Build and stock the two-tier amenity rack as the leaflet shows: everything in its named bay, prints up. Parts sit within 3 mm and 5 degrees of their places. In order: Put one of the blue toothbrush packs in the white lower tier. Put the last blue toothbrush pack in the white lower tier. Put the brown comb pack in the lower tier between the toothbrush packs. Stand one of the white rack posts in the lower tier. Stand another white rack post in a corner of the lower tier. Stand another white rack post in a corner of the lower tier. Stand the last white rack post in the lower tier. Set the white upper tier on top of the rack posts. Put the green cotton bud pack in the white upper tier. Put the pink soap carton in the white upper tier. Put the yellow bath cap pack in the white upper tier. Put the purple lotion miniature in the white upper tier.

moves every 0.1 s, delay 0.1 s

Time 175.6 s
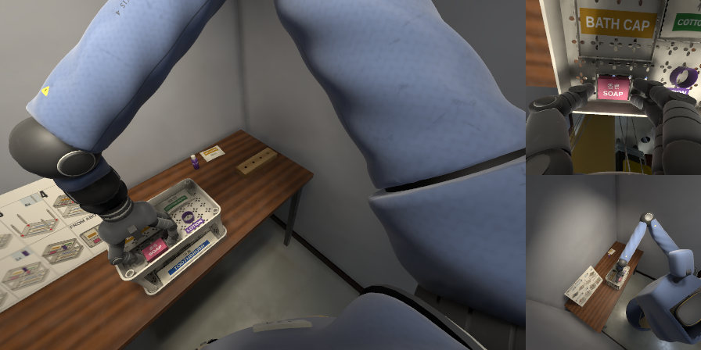C547 R425634308500600500570500572063t500457677i515542678m485542678e499484359 E485547

R500482500
R502473504501503501500e516482496
R504469511502506502500t500496500i500504500m500504500e526480499
R507469526504512507500t500488500i500512500m500512500e540482505
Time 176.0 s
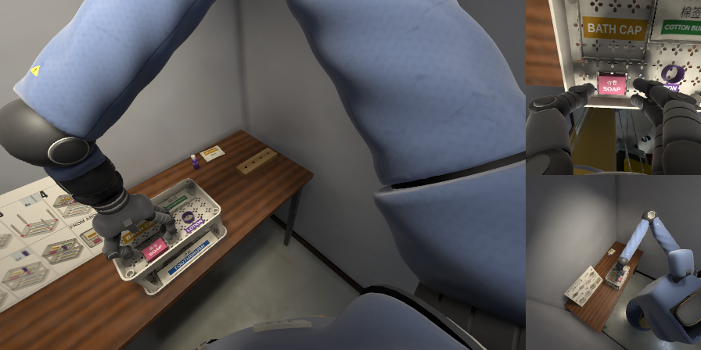C547 R426626310499600501572500570063t500457677i515542678m485542678e503480358 E485547

R511475540505518511500t500480500i500520500m500520500e552488512
R513481548506523515500t500475500i500526500m500526500
R512487551506526516500t500481500
R510492551504528514500
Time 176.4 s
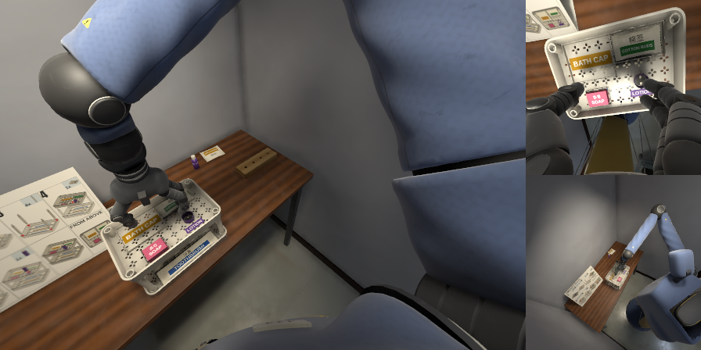C547 R430616327483598510587510548108t500434677i515564679m485564679e522474361 E485547

R508496551501529511500e539510514
R507498553499531509500e533511512
R506500552497532507500e529514513
R506502552495533507500e525518514
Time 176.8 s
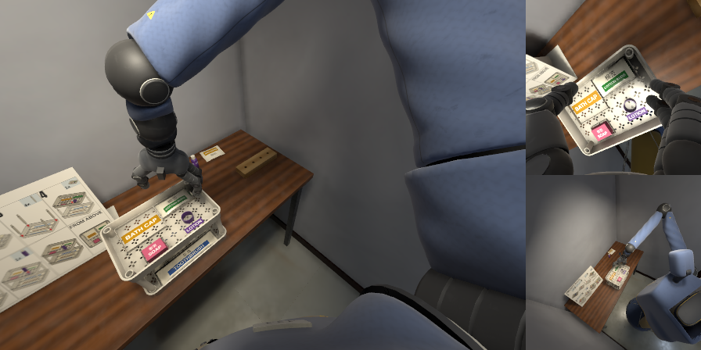C547 R432615347475595519596523513121t500428677i515571678m485571678e539477367 E485547

R506504552494534507500e522519513
R505505552494535507500
R504507550494534507500
R504508550495534508500
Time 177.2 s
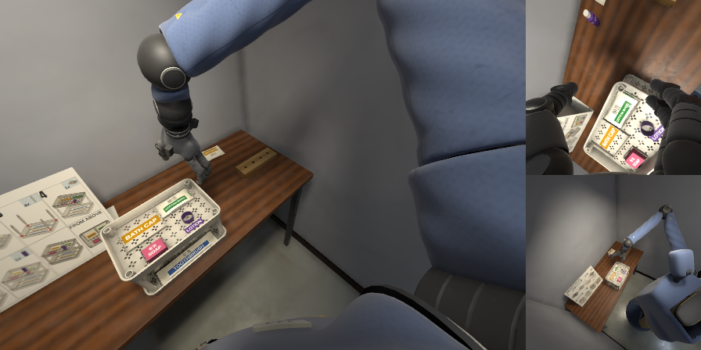C547 R435617372476594523585532458121t500428677i515571678m485571678e549484373 E485547

R504509549495534508500e513523512
R503511549495535509500e510523511
R502512548494534509500e508526512
R501513548494534509500e508529513
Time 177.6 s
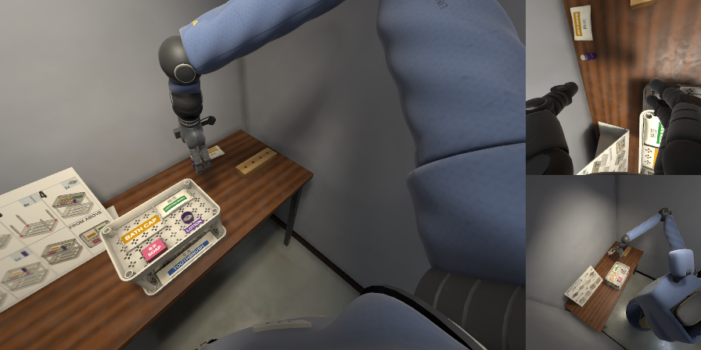C547 R437622393477594526550535420121t500428677i515571678m485571678e554494378 E485547

R501515548495534509500e506531513
R501518548495534510500e503532512
R500518549495533510500
R498520549496533510500
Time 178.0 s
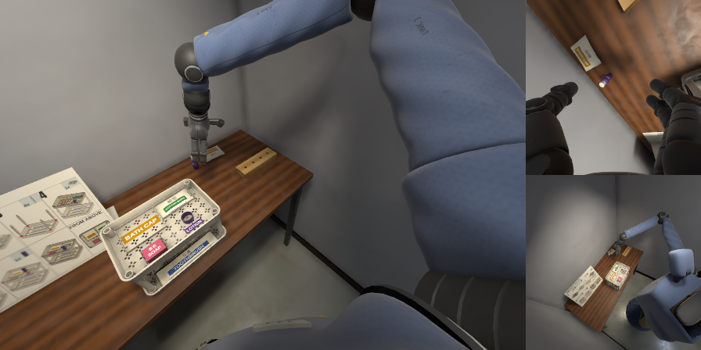C547 R438629414478593529501529404121t500427677i515571678m485571678e556506382 E485547

R497523548496531510500
R496525547495530509500e491537510
R496526546495528508500e488535508
R493529544495526507500e484536507
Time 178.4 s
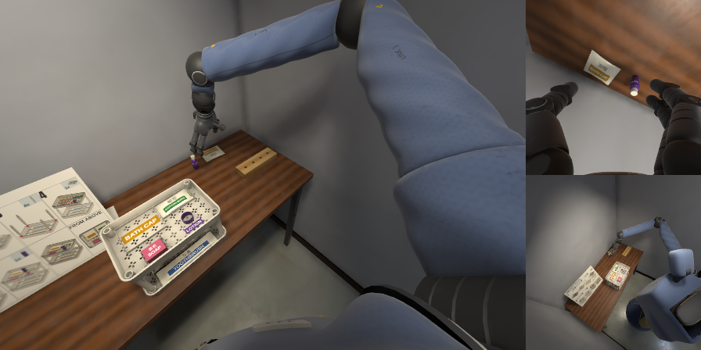C547 R437639434480593530455519413121t500427677i515571678m485571678e555520387 E485547

R492531542495524507500e480540507
R490530537496521506500e478537505
R491530532497517505500e479534503
R491522523499512504500
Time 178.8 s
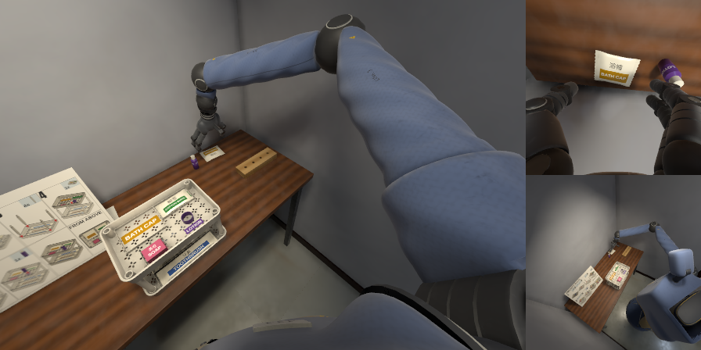C547 R434653452482594529427507432121t500427677i515571678m485571678e547534389 E485547

R494515515500507503500
R496505505501503501500
hold
hold
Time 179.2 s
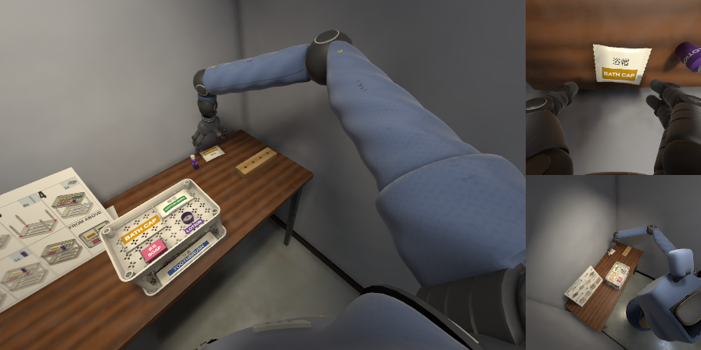C547 R432659457482594530421504439121t500427677i515571678m485571678e542542389 E485547

R499498499
R499499499500500500500
R499499499
hold
hold
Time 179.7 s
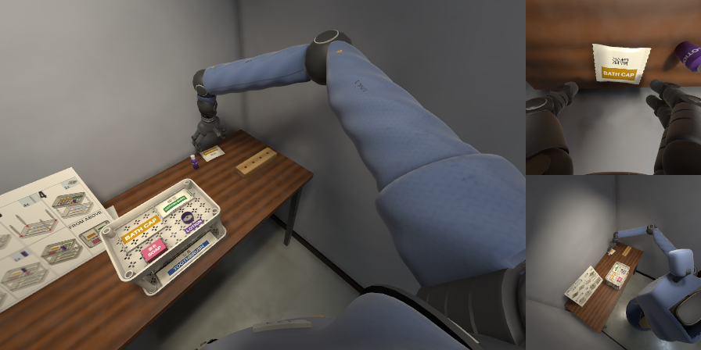C547 R432659458482594530421504439121t500427677i515571678m485571678e542542389 E485547

hold
hold
R500498499
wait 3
R499504498495500497500
R498509497489500494500
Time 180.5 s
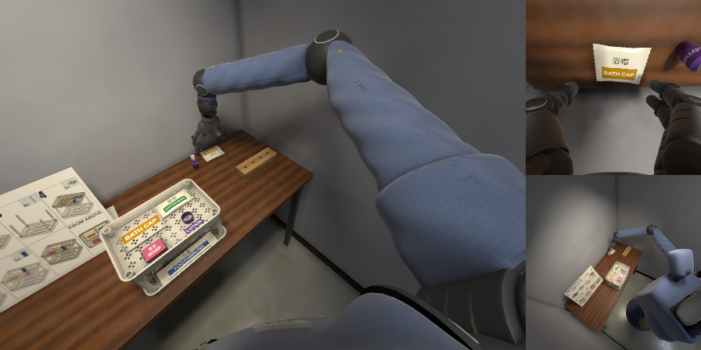C547 R432659458482594529421504439121t500427677i515571678m485571678e542541389 E485547

R497515496485499491500
R497517496483499489500
R497518495485500490500
R498517496489500493500
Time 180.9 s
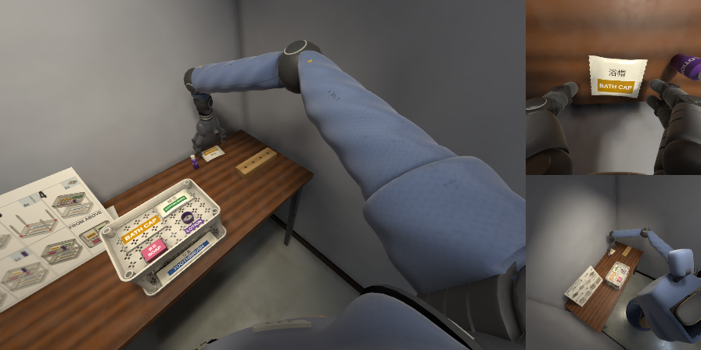C547 R432666456494600508422500438121t500427677i515571678m485571678e524546387 E485547

R500517497494500495500t500505500i500495500m500495500
R500514498
R500509498
Ri500495500m500495500
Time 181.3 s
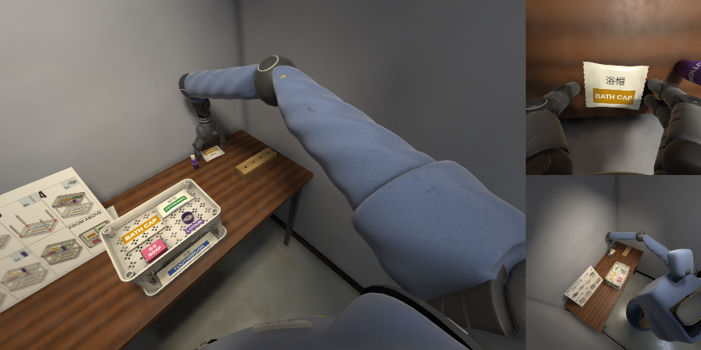C547 R432672455500600500422500438113t500431677i515567678m485567678e510553382 E485547

Rt500501500i500495500m500495500
Rt500502500i500495500m500495500
Rt500503500i500495500m500495500
Rt500504500i500495500m500495500
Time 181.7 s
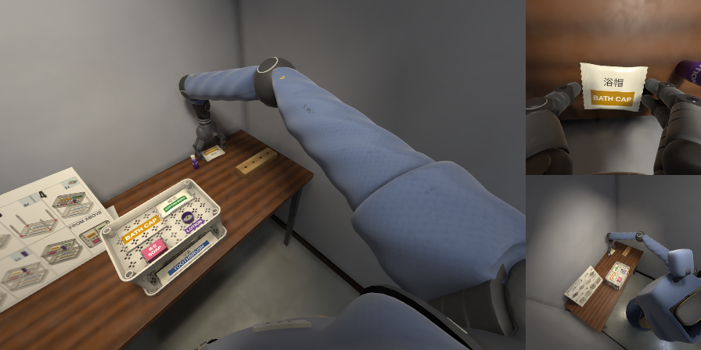C547 R432673455500600500422500438107t500433677i515563678m485562678e509554382 E485547

Ri500495500m500495500
Rt500499500i500499500m500499500
Rt500501500i500499500m500499500
R503500496
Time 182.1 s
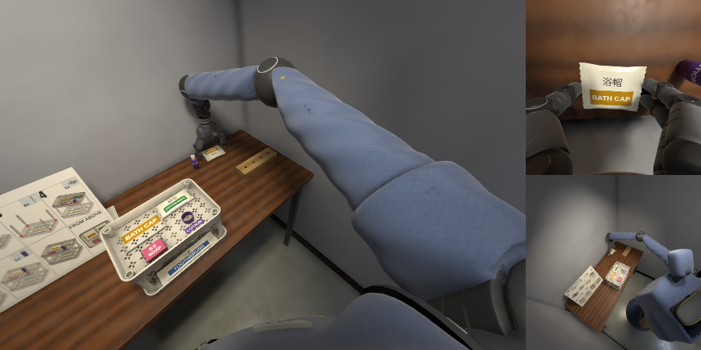C547 R432673455500600500422500438102t500434677i515559678m485559678e509554382 E485547

R510500488t500504500i500498500m500498500
R519499480
R526499474
R527499470
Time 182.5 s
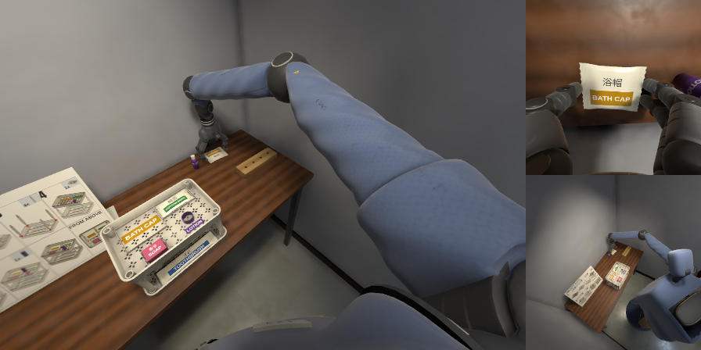C547 R438673450500600501422500438101t500436677i515559678m485559678e518552385 E485547

R523499467499497500500i500498500m500497500e537492507
R516499465499493500500
R508499462499488500500
R502499460499484500500
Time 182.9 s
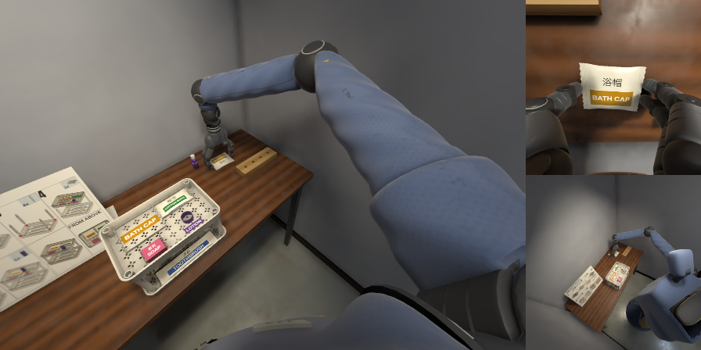C547 R446672437500600501426500433100t500436677i515559678m485558678e535547389 E485547

R500499459499483499500
R501499459499483499500
R502499459499483500500e507492500
R505500460499482500500
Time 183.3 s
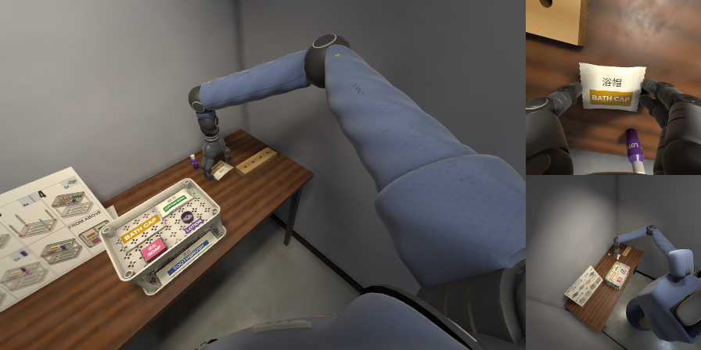C547 R447672420500600501445501417100t500436677i515558678m485558678e542544390 E485547

R509499461499482500500
R514500463499482500500
R517500464499482500500t500504500i500497500m500498500
R518500464499482500500
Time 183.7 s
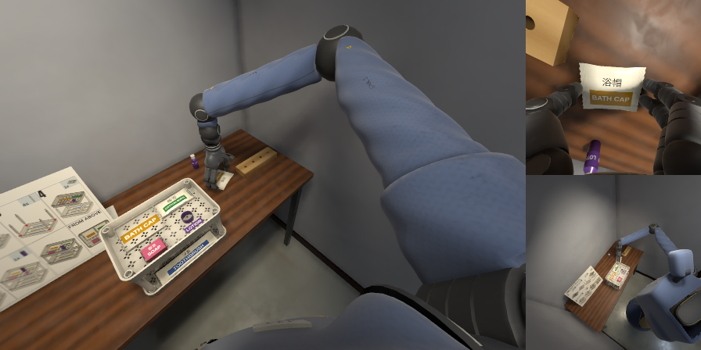C547 R452672405500600501469500405099t500436677i515558678m485557678e548539390 E485547

R518500464499481500500e516494500
R518499464500481500500t500503500e513492499
R518499464500482499500e512492499
R519501464499482499500t500503500i500497500m500497500e515496500
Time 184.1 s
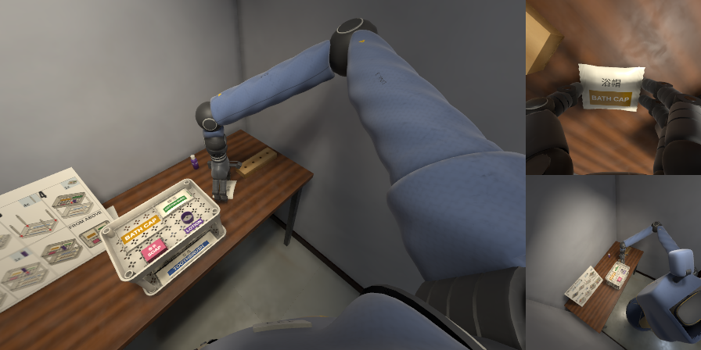C547 R458673392499600501492501400097t500437677i515557678m485557678e555536390 E485547

R519500465499481500500e513496499
R519500464499481500500
R519500464499482499500t500503500i500498500m500497500
R518499465499482499500t500503500i500499500
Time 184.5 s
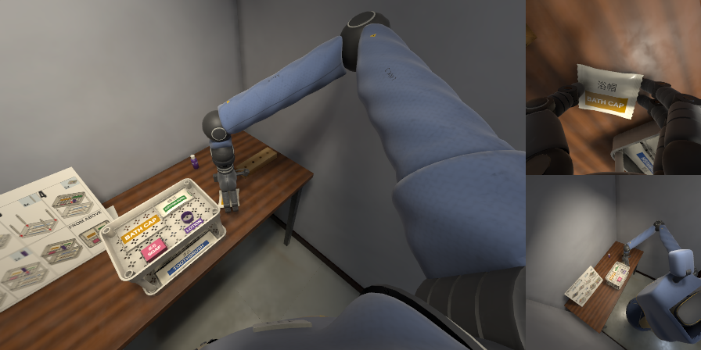C547 R468673376500600501522501403092t500440676i515554677m485554678e560533389 E485547

R518499465500482500500m500498500
R518499464500482500500t500503500i500498500m500498500e509497499
R518499464499482499500m500498500e508496500
R518500464499481499500t500503500i500498500m500498500e507498500
